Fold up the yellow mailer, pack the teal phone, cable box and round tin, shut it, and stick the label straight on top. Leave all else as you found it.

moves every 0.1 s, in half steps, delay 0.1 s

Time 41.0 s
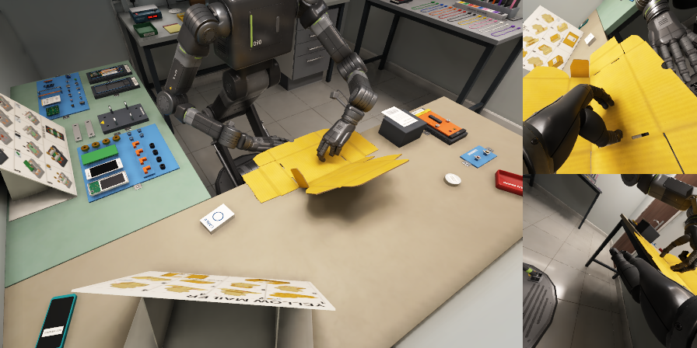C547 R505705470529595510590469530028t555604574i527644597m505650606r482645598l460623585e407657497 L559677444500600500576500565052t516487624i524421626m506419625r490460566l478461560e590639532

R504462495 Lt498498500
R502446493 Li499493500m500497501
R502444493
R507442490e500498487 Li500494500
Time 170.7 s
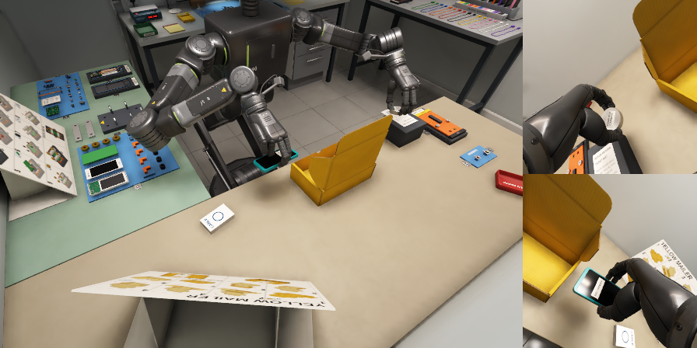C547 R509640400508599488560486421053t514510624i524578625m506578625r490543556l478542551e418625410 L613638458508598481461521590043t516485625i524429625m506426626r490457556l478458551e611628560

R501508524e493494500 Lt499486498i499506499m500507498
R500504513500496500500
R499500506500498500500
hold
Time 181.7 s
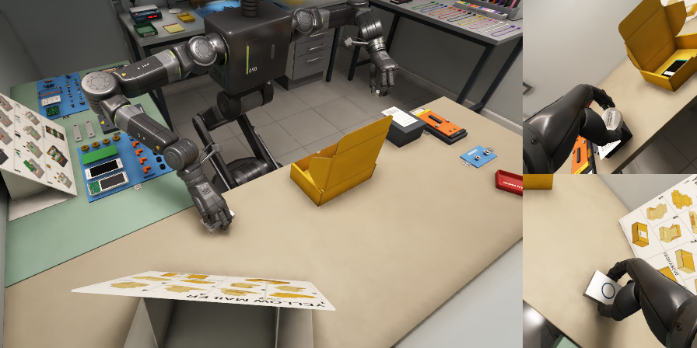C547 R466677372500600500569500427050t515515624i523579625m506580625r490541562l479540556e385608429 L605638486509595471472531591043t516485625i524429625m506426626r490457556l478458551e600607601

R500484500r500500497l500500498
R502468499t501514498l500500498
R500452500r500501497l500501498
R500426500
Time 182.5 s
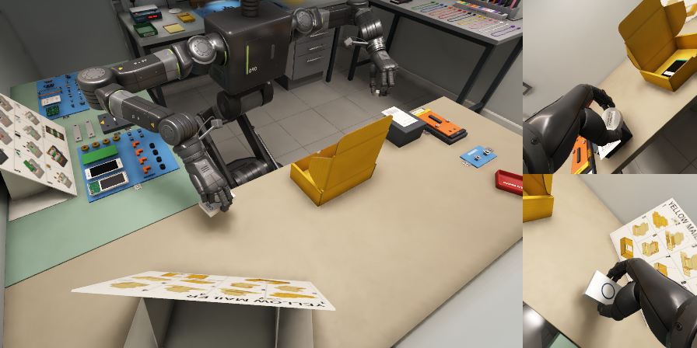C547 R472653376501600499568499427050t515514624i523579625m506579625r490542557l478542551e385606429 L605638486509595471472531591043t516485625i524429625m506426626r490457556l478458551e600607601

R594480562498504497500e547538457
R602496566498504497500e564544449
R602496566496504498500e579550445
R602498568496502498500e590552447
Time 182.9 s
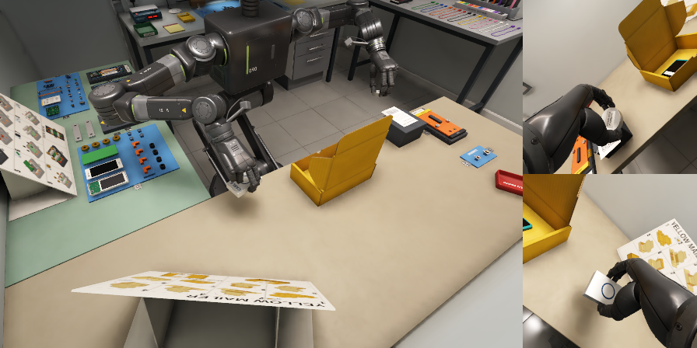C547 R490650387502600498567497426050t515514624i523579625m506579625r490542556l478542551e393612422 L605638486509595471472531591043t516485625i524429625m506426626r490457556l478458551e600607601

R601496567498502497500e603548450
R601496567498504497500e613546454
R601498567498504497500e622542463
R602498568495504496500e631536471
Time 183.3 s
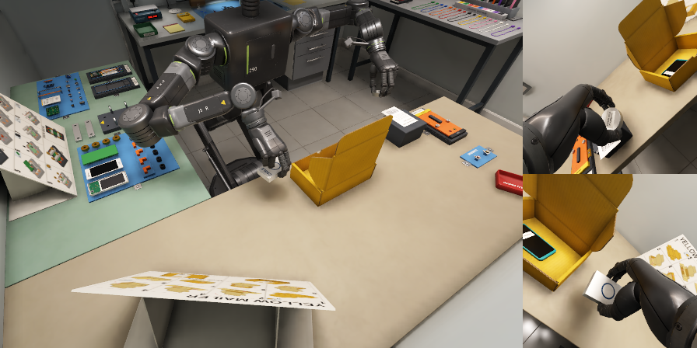C547 R514650403505600495564493424050t515514624i523579625m506579625r490542556l478542551e421625409 L605638486509595471472531591043t516485625i524429625m506426626r490457556l478458551e600607601

R599496565e634528482
R599496568498502497500e634522492
R599496568496504495500e635514503
R599496568e634510514
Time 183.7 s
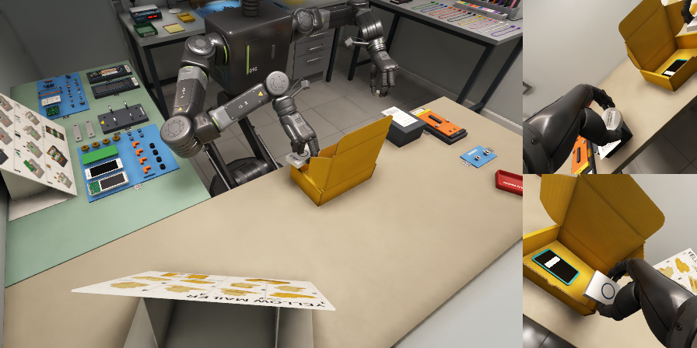C547 R536650416507599492562489422050t515514624i523579625m506579625r490542556l478542551e449629407 L605638486509595471472530591043t516485625i524429625m506426626r490457556l478458551e600607601

R599498565498504497500e628504524
R597506552499506498500
R591518534504506502500
R570536500510508507500
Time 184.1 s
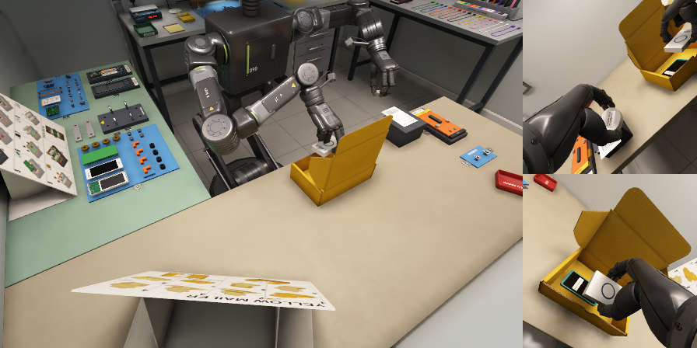C547 R557651427506599492559490420050t515514624i523579625m506579625r490542556l478542551e474630413 L605638486509595471472531591043t516485625i524429625m506426626r490457556l478458551e600607601

R544554469514510509500
R523566465513508508500
R510568477508504504500
R501558492
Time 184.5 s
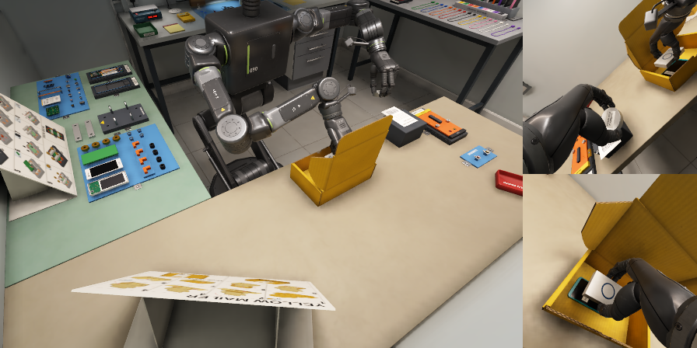C547 R564662422500600500555500416050t515514624i523579625m506579625r490542556l478542551e478633416 L605638486509595471472530591043t516485625i524429625m506426626r490457556l478458551e600607600

R498550497e490518503
R496538498
R497528500
R497514500
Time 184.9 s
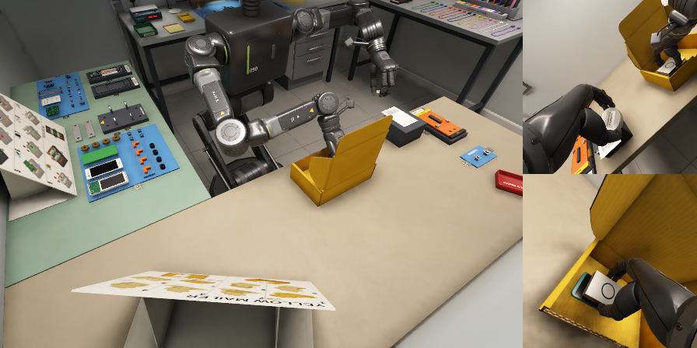C547 R564673422500600500555500416050t515514624i523579625m506579625r490542556l478542551e476638417 L605638486509595471472531591043t516485625i524429625m506426626r490457556l478458551e600607601

hold
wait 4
R496496501
hold
R496498501 Lt501486498m499509497
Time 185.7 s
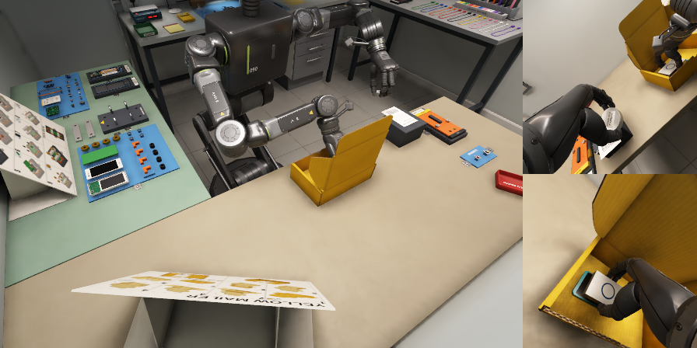C547 R564674422500600500555500416050t515514624i523579625m506579625r490542556l478542551e475639417 L605638486509595471472531591043t516485625i524429625m506426626r490457556l478458551e600607601

hold
R497498500
Rt501510499i500495500m500495499r500501500
Rt500503500i500498500m500498500
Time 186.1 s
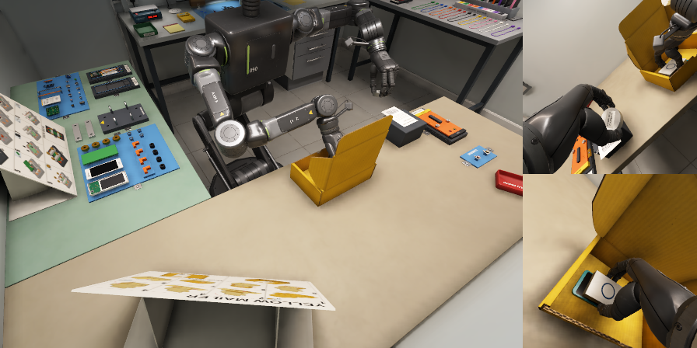C547 R564674422500600500555500416050t515514624i523579625m506579625r490542556l478542551e475639417 L605638486509595471472531591043t516485625i524429625m505426625r490457556l478458551e600607601

Rt500499500i500501500m500501500r500499500
Rt500499500i500501500m500501500r500499500
Rt500499500i500502500m500502500
Rt500498500i500502500m500502500
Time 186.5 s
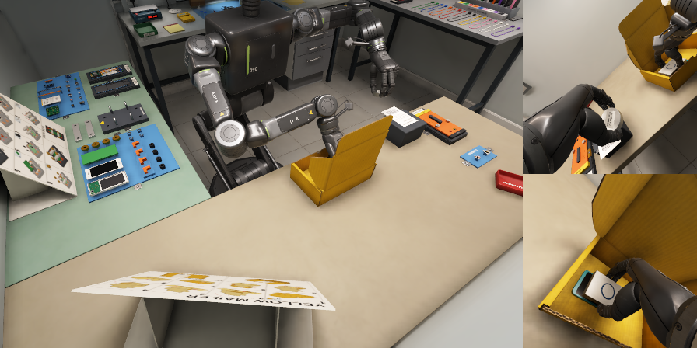C547 R564674422500600500555500416053t515512625i524580625m506580625r490542556l478542551e475639417 L605638486509595471472531591043t516485625i524429625m505426625r490457556l478458551e600607601

Rt500495500i500505500m500505500r500500501l500499501
Rt500495500i500506500m500505500r500498503
Rm500504500r500499506l500499504
Rl501499503
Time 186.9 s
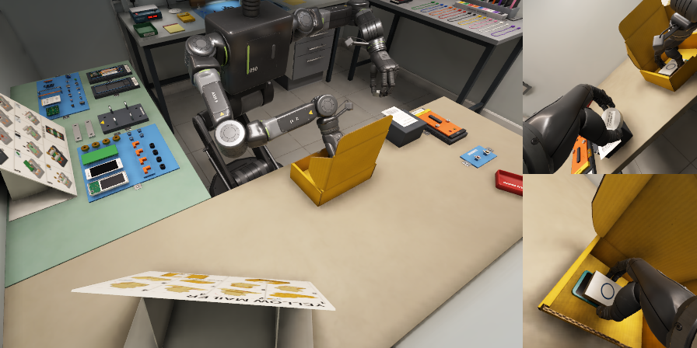C547 R564674422500600500555500416062t515508625i524585626m506585625r490541557l478541551e475639417 L605638486509595471472531591043t516485625i524429625m505426625r490457556l478458551e600607601

Rr500500503l501499506
Rr500500502 Lt499486498m501508498
R497494500r500500502l500499504
R496478501r500500502l500500502
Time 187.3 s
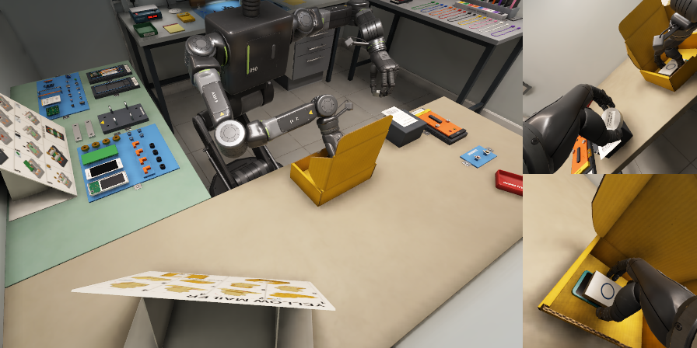C547 R564674422500600500555500416065t515506625i524587626m506586625r490540563l479539558e475639417 L605638486509595471472531591043t516485625i524429625m506426625r490457556l478458551e600607601

R496454501r500500502
R495424504r500500502
R491400512
R474394532e516450488
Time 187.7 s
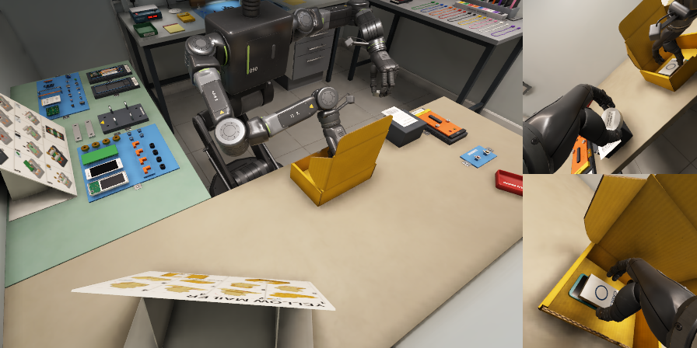C547 R563665422500600500555500416065t515506625i524587626m506586625r490540565l478539559e476635416 L605638486509595471472531591043t515485625i524429625m506426625r490457556l478458551e600607601

R452406546499498498500e496434475 L493498498
R422432519491488492500e441428455 L475502476
R396460478486480488500e383454448 L451504452503498500500
R385480447484474485500e340486458 L429508426506494501500e544608376
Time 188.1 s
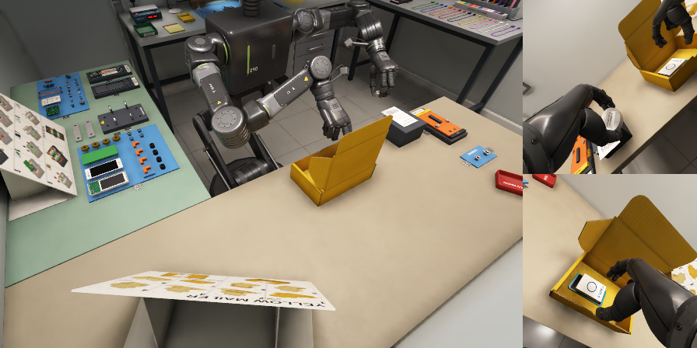C547 R555646428503600497558495418065t515506625i524587626m506587625r490540566l479539559e473623410 L604639485509595471472531591043t515485625i524429625m506426625r490457556l478458551e602610598

R387488433482472483500e320504478 L415510411507492502500
R390492430485472486500e312506499 L410510408507492502500
R391492432487474490500 L410512410507492502500
R391492432491476492500 L411512412506492501500
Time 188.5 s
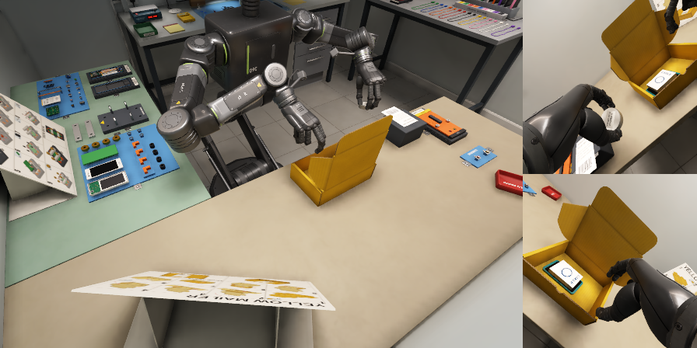C547 R529643413517598486572478434065t515506625i524587626m506587625r490540566l479539559e427621407 L585642465508597476467526591043t515485624i524429625m506426625r490457556l478458551e609634558

R390492430494478492500 L410512410506492501500t501486498
R390492430497478492500 L408512409506492501500
R394492432498480494500 L408512409505492504500
R408490442496482495500 L411512412505492504500e440500367
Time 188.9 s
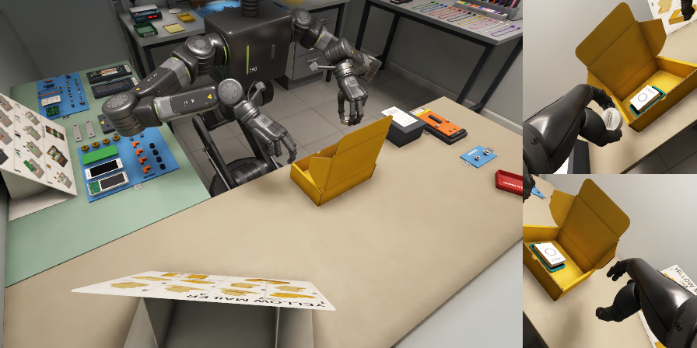C547 R509642401523596485580472447065t515506625i524587626m506587625r490540566l479539559e400614418 L568644449508598480461522590043t515485624i524429625m506426625r490457556l478458551e603639532

R428490454498486497500 L412512411505492504500e433492378
R461492475499492498500 L412512411504492502500e437470390
L418514412507492502500e446442403
L439524413509490506500e446450418
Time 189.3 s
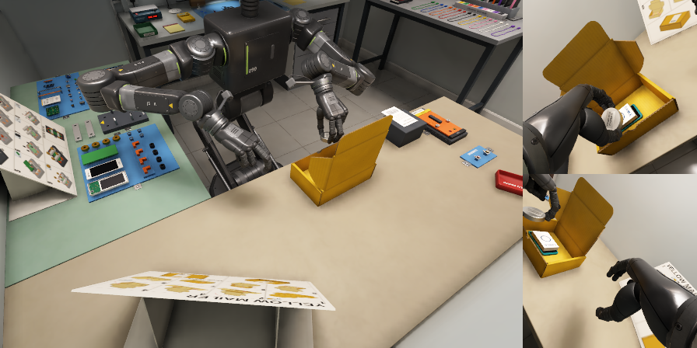C547 R493640391528595486584469455065t515506625i524587626m506587625r490540566l479539559e385605430 L547648427507599486455516588043t515485625i524429625m506426625r490457556l478458551e587633501

L464536419512490509500e443480438
L494552432516490511500e453504461
L519562448516490511500e468512481
L523572470509494508500e482522496
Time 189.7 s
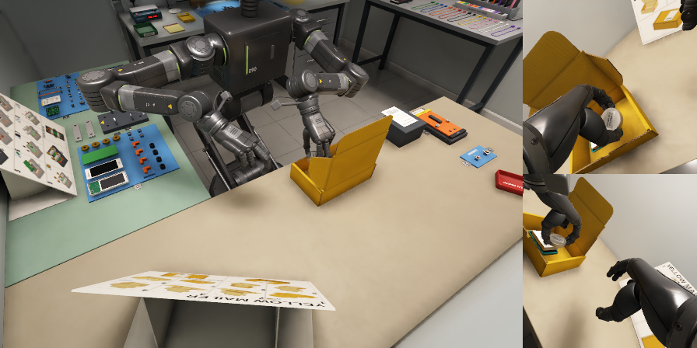C547 R493641391527595486584469455065t515506625i524587626m506587625r490540566l479539559e385605430 L540655413504600495449506586043t515485625i524429625m506426625r490457556l478458551e578631492

L513572490504498505500
L507566500
R500498503 L503554500
L501542502
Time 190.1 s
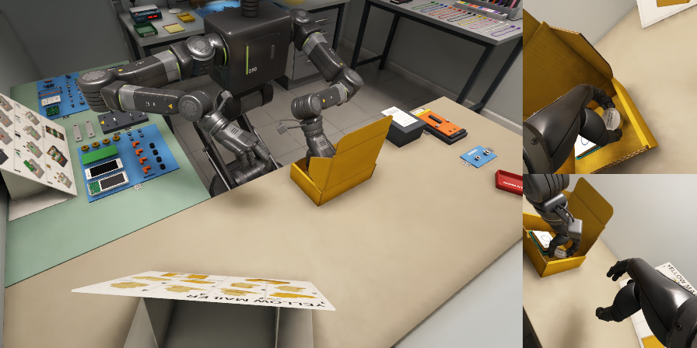C547 R494640391527595486584469455065t515506625i524587626m506587625r490540566l479539559e385605430 L543670408500600501446500584043t515485625i524429625m506426625r490457556l478458551e575636493

L501532504
L501514504
L500502503
Lt502485498i499505499
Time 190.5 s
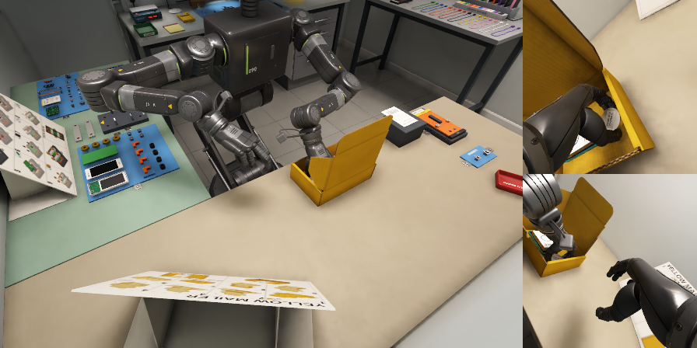C547 R493641391527595486584469455065t515506625i524587626m506587625r490540566l479539559e385605430 L543677408500600500446500584043t515485625i524429625m506426625r490457556l478458551e575640494

hold
hold
hold
R501498504
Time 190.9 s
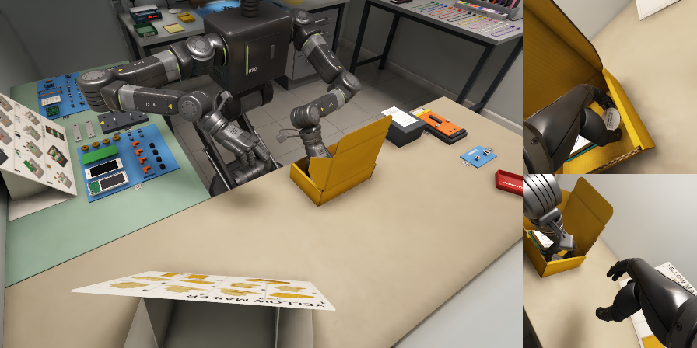C547 R493641391527595486584469455065t515506625i524587626m506587625r490540566l479539559e385605430 L543677408500600500446500584043t516485625i524429625m506426625r490457556l478458551e575640494

R504498505
hold
R502496503
hold
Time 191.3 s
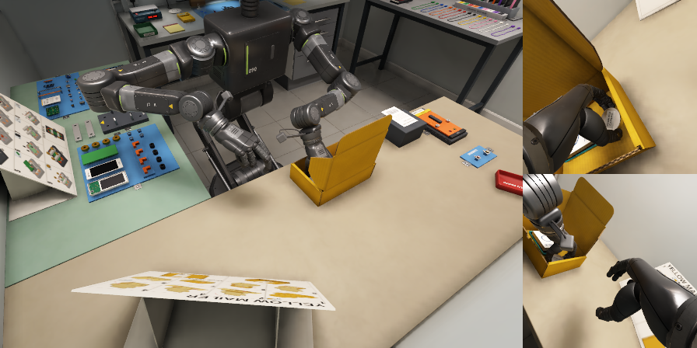C547 R494641391527595486584469455065t515506625i524587626m506587625r490540566l479539559e385605429 L543677408500600500446500584043t516485625i524429625m506426625r490457556l478458551e575640494

hold
Rt500501500m500499500 Lt500492499i500503500m500504499
Rt500508500i500497500m500496500r500500499l500500499 Lt500499500i500501500m500501500
Rt500502500i500499500m500499500r499500500l501500500 Lt500501500i500499500m500499500
Rt500508500i500495500m500496499r500500499l500500499 Lt500501500i500498500m500498500
Rt500497500i500501500m500501500r500500501l500500501 Lt500502500i500497500m500498500
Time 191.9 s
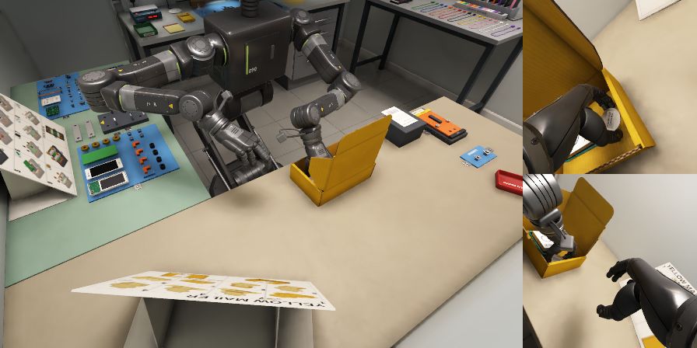C547 R494641391527595486584469455058t515511625i524585626m506584625r490540565l479539559e385605429 L543677408500600500446500584046t516487625i524428625m506425625r490457556l478458551e575640494

Ri500501500 Lt500502500i500497500m500497500
Lt500507500i500488500m500490500r500501502l500501501
Rm500501500 Lt499505500i500485500m500488500r500502506l501502505
Lt499503500i499485500m500488500r500501504l500501504
Lt499500500i500494500r500503504l500501503
